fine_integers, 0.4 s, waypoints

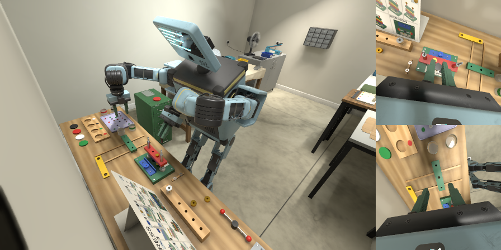R 415 -302 222, -1 -1 -100, -99 17 0, 47. L 370 -8 205, 65 -1 -76, -2 -100 -1, 16. Base. Camera 804 539 761, -62 -54 -58, -68 73 5
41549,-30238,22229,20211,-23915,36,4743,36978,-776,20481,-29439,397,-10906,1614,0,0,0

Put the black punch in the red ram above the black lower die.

41552,-30215,22237,20216,-23919,37,4743,39858,-4510,16555,-29723,1606,-10986,925,-8,-3,0
